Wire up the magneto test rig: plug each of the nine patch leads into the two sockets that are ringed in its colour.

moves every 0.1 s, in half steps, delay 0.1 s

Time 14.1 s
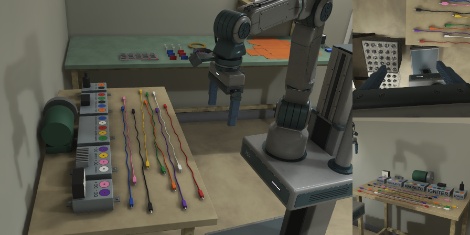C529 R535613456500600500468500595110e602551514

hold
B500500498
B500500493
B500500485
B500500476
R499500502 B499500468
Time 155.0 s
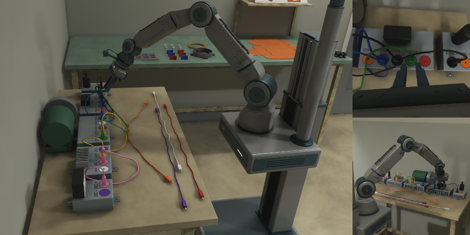C529 R430671623453588495467488594019e532577603

R537448508525480474500
R540452504525480474500
R548462502524482474500
R555474499524482474500
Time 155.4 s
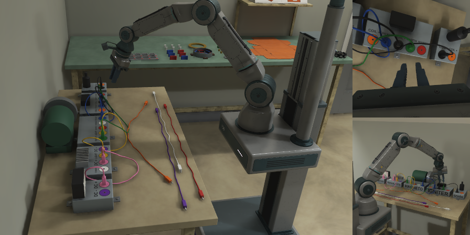C529 R438661625469595505451480585019e534572595

R561486497524480474500
R563494498524480474500
R563500498524482474500
R563504496524482474500
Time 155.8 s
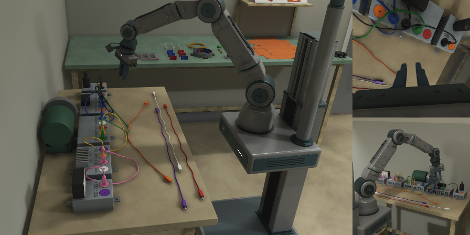C529 R450658624485597519436476573019e538568588

R563508496524482474500
R561516499524480474500
R558526500525480476500
R548536502525482476500
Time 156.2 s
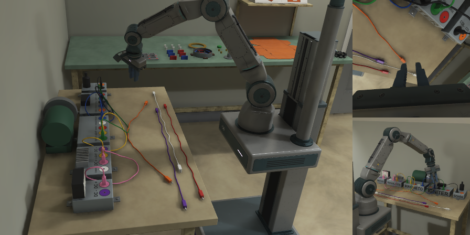C529 R463661624499594535423477559019e540566582

R540546504523482475500
R528556507523482475500
R517560511524480474500
R508560510524480474500
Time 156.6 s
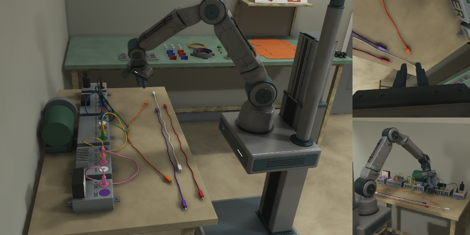C529 R471671625509586551412482545019e534570577

R504560511524482474500
R504552511525482476500
R503542508525480476500
R501530504520484480500
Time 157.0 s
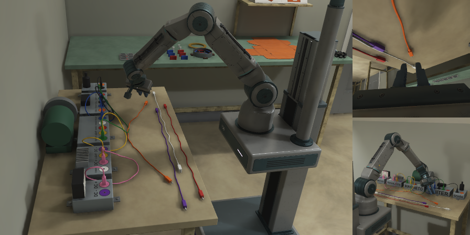C529 R472682627515573567405493530019e523580571

R501520502515488484500
R501510502509492490500
R501502502
hold
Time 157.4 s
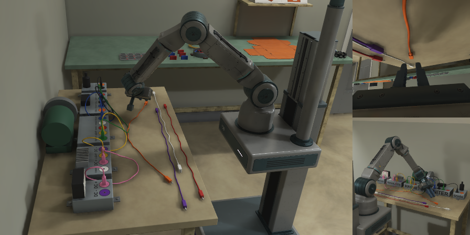C529 R472686628517564575402500522019e520584568

hold
R504516518500498500500
R507530536500496500500
R508536540500496500500
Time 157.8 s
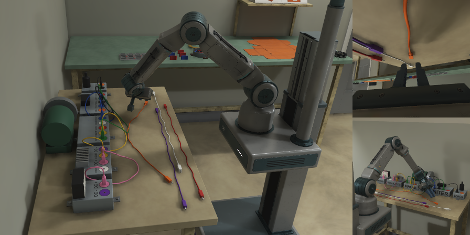C529 R472688630516564575402500521019e519585569

R507532530
R505524519
R503518514
R500512506
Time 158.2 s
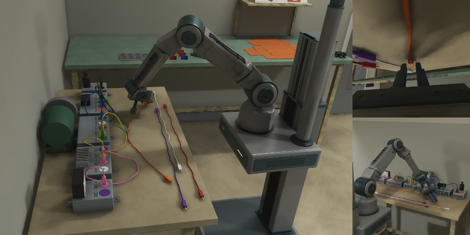C529 R473694636515564575402500519019e516589570

R499508503
R500504500
R501504502
hold
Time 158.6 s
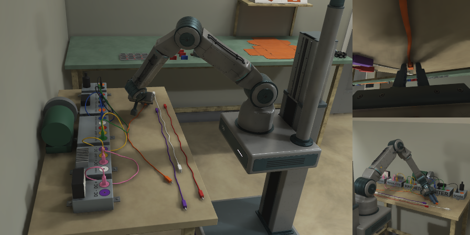C529 R473695637515564575402500519019e516589570

R500502500500500500481
hold
hold
hold
hold
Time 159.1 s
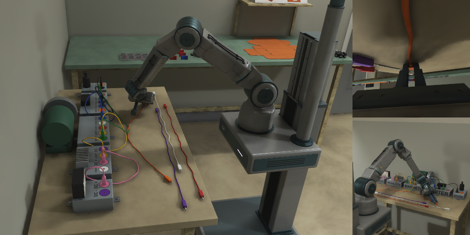C529 R474695637515564575402500520011e516589570

hold
R499492496496504506500
R498478488490508512500
R497454480481514518500
R496436472476518522500
R495426468475520524500
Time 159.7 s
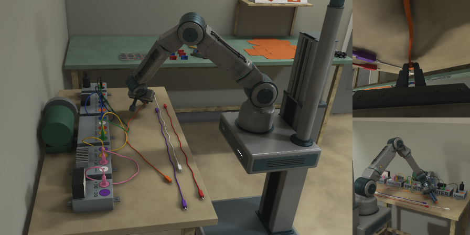C529 R473689634513572568404493527011e523580574

R496422467475520524500
R495420470475520524500
R495418474475520524500
R487418481475520524500
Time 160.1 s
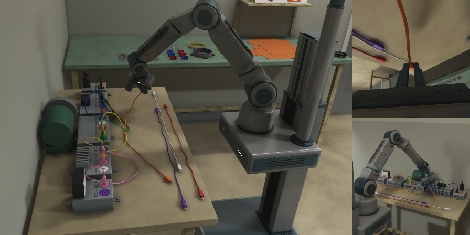C529 R472673627508585552411483542011e536568579

R475422490476518526500
R459436509475520524500
R444454527475520524500
R433476544475520524500
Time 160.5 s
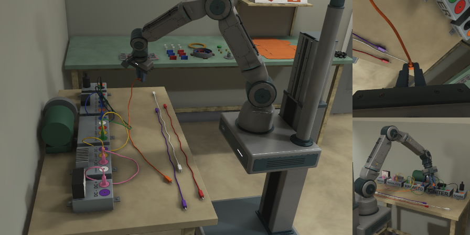C529 R466658626499593536422477558011e542565585

R429492552476518526500
R430500553476518526500
R430500553476520526500
R430500553476520526500
